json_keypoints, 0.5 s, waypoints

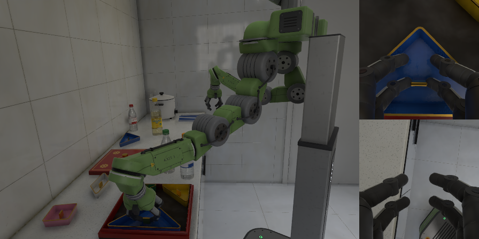R 529 -245 216, 27 -32 -91, -77 -64 0, 27, tips 18 -22 146, 18 22 146, -18 22 146, -18 -22 146. L 280 633 50, 25 -42 -87, -86 -52 1, 27, tips 18 22 146, 18 -22 147, -18 -17 146, -18 17 146. Base. Camera -222 1059 538, 61 -75 -26, -79 -61 -6
{"right": {"points": [496.7, -206.7, 325.0, 547.5, -230.3, 216.2, 511.1, -260.6, 216.1], "thumb": [18.4, -21.8, 146.3], "index": [18.4, 21.7, 146.4], "middle": [-18.4, 21.7, 146.4], "ring": [-18.4, -21.7, 146.4]}, "left": {"points": [250.5, 683.5, 154.6, 260.2, 620.5, 50.2, 300.7, 645.0, 49.9], "thumb": [18.4, 21.7, 146.4], "index": [18.4, -21.6, 146.5], "middle": [-18.4, -17.2, 145.5], "ring": [-18.4, 17.4, 146.1]}, "base": [0.0, 0.0, 0.000]}

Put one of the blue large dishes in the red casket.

{"right": {"points": [496.6, -207.1, 325.2, 547.4, -230.5, 216.4, 511.0, -260.9, 216.3], "thumb": [18.4, -21.9, 146.3], "index": [18.4, 22.0, 146.5], "middle": [-18.4, 22.0, 146.5], "ring": [-18.4, -22.0, 146.5]}, "left": {"points": [250.1, 683.5, 147.7, 259.5, 620.8, 43.0, 300.5, 645.7, 42.8], "thumb": [18.4, 21.9, 146.4], "index": [18.4, -22.2, 146.2], "middle": [-18.4, -25.2, 145.5], "ring": [-18.4, 25.4, 146.1]}, "base": [0.1, -0.1, 0.000]}
